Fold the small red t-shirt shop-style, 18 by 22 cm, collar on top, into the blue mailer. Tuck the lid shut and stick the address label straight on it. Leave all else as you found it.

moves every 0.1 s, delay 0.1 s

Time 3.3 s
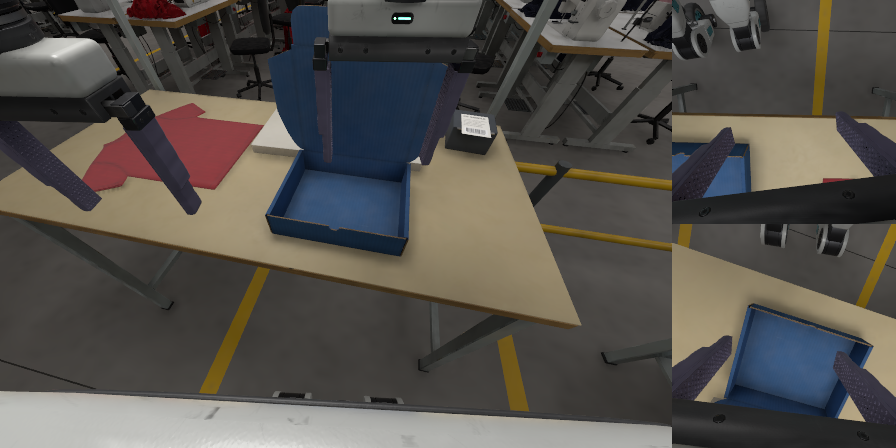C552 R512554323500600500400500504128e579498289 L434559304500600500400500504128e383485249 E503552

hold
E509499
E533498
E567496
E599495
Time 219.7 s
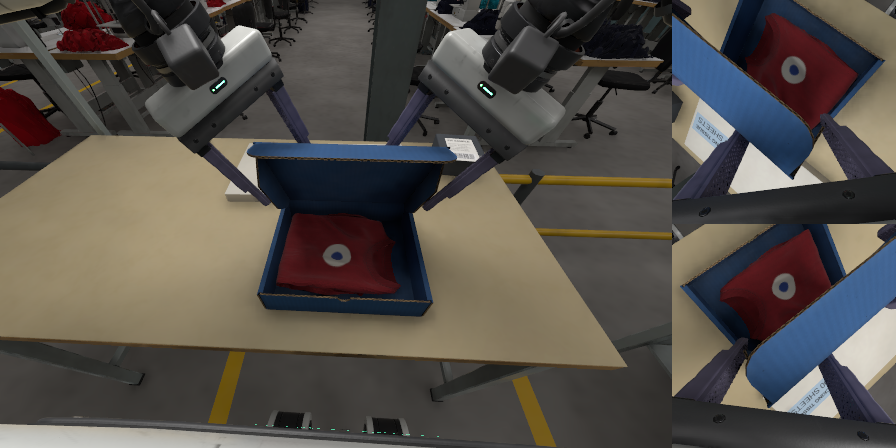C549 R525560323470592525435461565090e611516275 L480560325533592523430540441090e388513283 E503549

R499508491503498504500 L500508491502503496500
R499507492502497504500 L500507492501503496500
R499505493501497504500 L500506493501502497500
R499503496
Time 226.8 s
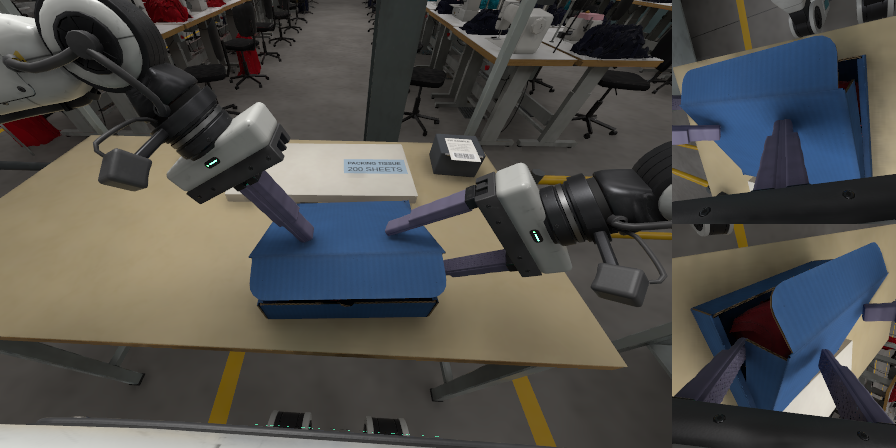C549 R527578304434571525436430531089e633536245 L488571306550587497413550503000e384524283 E503549

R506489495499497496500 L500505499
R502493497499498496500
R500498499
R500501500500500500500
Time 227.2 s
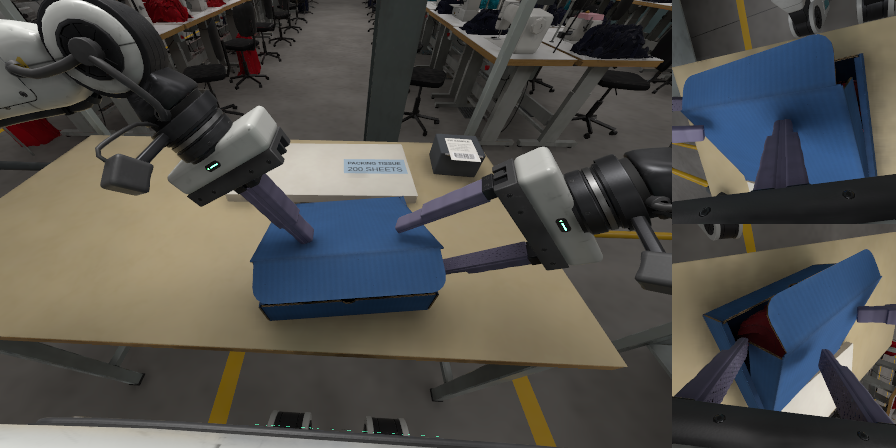C549 R529574303437574523432433530089e633534245 L488572306550587498413550503000e384524283 E503549

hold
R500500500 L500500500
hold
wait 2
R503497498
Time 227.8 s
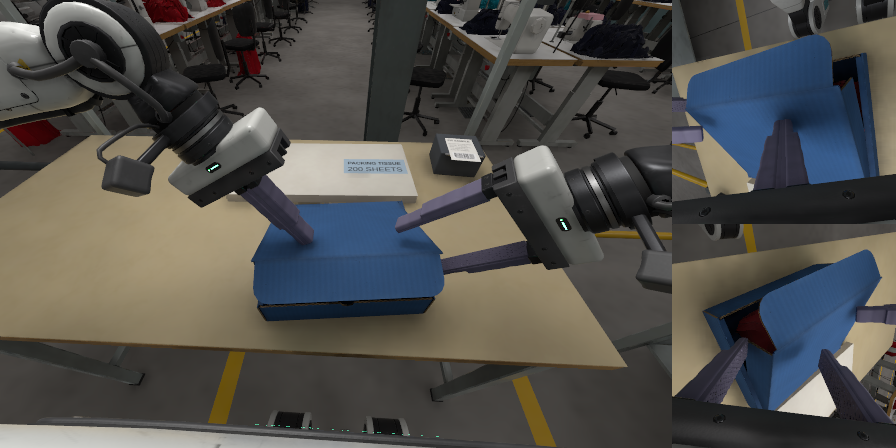C549 R529574303437574523432433530089e633534245 L488572306550587497413550503000e384524283 E503549

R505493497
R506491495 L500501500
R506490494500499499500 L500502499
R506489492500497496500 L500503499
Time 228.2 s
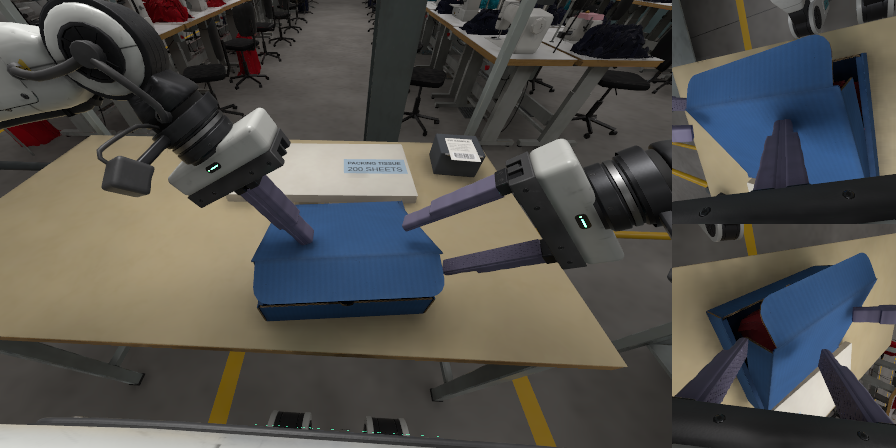C549 R531571301437574523432433529089e633534242 L488572306550587498414550503000e384524283 E503549

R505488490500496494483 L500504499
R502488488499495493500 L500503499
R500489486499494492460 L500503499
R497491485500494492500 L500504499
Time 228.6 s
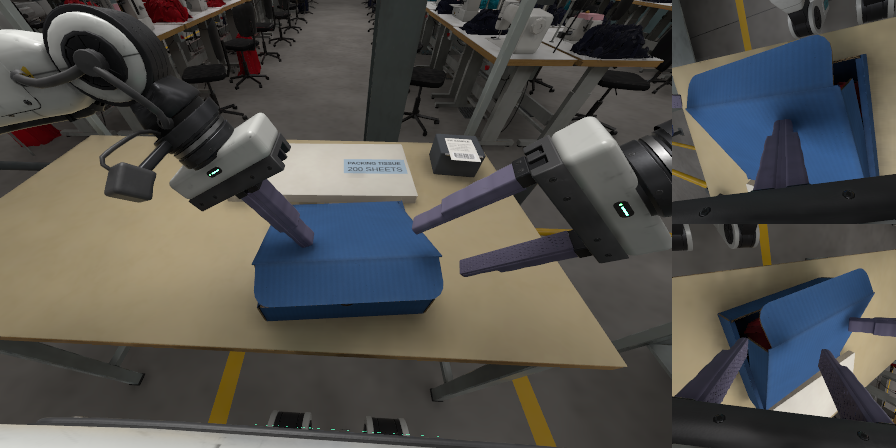C549 R533566296443580519424440525079e633532244 L488573305550587498413550503000e383525283 E503549

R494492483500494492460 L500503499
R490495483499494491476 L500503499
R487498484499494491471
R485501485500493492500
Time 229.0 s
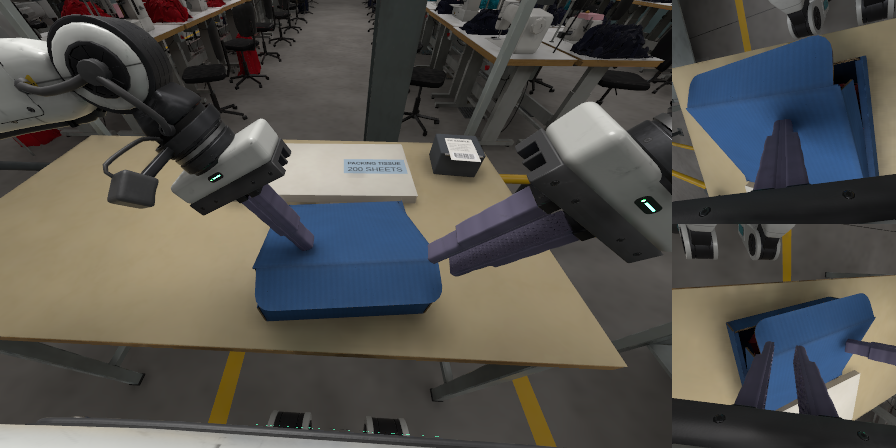C549 R530563289453587514415451518015e629527252 L488575305550587497413550503000e383525282 E503549

R484503486500493492500e482482527
R484505488499494491500
R483506490499494491500
R483508492499493492500
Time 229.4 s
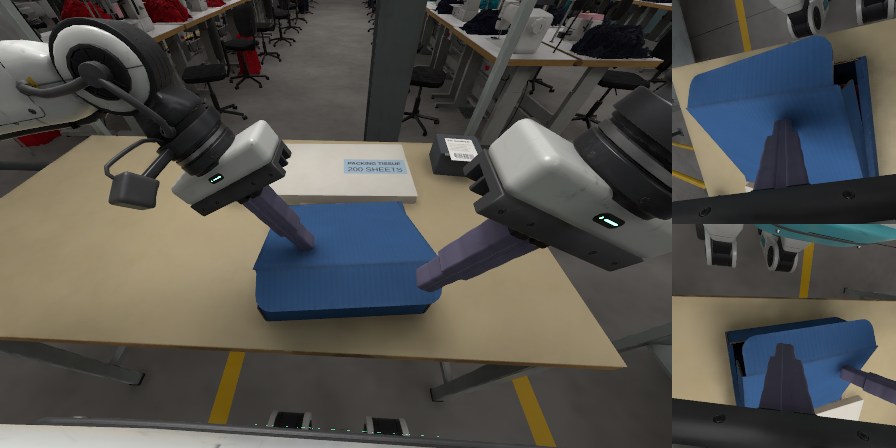C549 R523564283464593509408463509000e621519265 L488575305550587497413550503000e383525282 E503549

R483510493500493492500
R484511495500494492500
R485511497500495493500
R487511498500495493500
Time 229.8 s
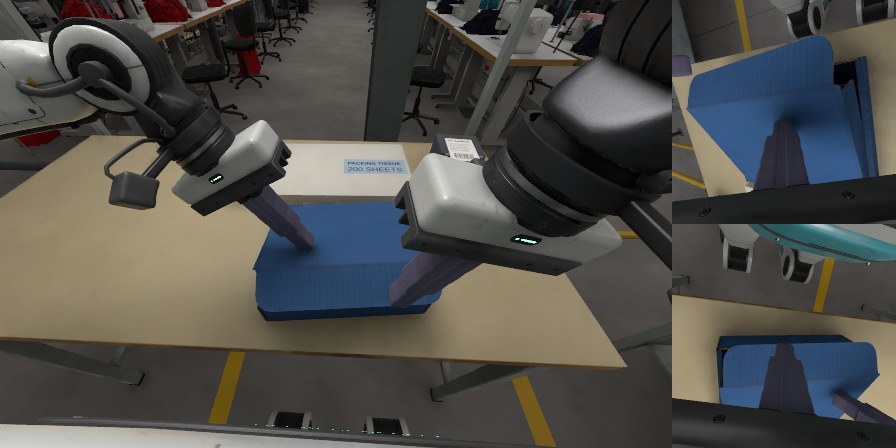C549 R515569280475597506403475500000e608513277 L488575304550587497413550503000e383525282 E503549

R488511500500495494500
R490511500500497496500
R492512501
R495511502
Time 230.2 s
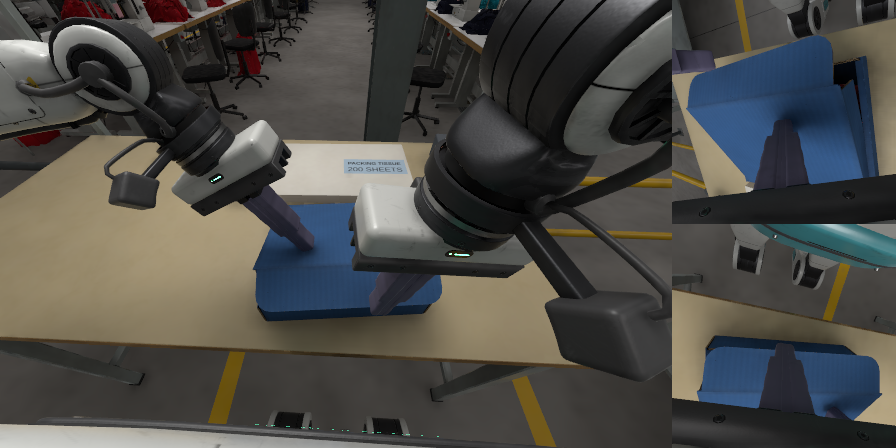C549 R511574280483598504402483495000e597511285 L488575304550587497413550503000e383525282 E503549

R497509502e498503502
R498506501
hold
hold
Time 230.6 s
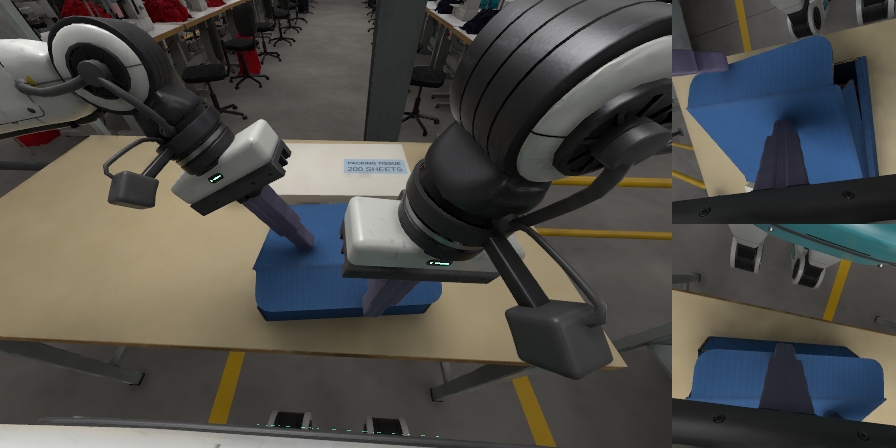C549 R509577281482598504402483495000e596512286 L488575304550587497413550503000e383525282 E503549

hold
R494501501
R489504503
R491506504
R496506504
